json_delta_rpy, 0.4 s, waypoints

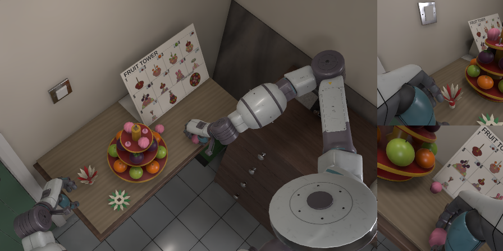R 614 -192 51, 0 -12 -99, 99 12 -1, 33, tips 22 32 153, 30 86 155, 6 85 154. L 720 362 173, -18 -39 -91, -91 42 0, 43, tips 22 -27 153, 30 -90 154, 6 -90 154. Base. Camera 193 463 1577, 28 -39 -88, -70 -71 9

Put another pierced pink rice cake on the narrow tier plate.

{"right": {"position": {"x": -3.3, "y": 32.5, "z": 80.2}, "rotation": {"roll": -0.1, "pitch": -0.1, "yaw": 0.8}, "grip": 0.15, "thumb": {"thumb_x": 1.0, "thumb_y": 13.4, "thumb_z": -2.9}, "index": {"index_x": 0.1, "index_y": -8.4, "index_z": -1.9}, "middle": {"middle_x": 0.0, "middle_y": -6.4, "middle_z": -1.8}}, "left": {"position": {"x": -0.3, "y": 0.2, "z": 0.4}, "thumb": {"thumb_x": 0.1, "thumb_y": 0.2, "thumb_z": 0.0}}, "base": {"forward": 0.0, "left": -0.1, "turn_left": 0.0}}
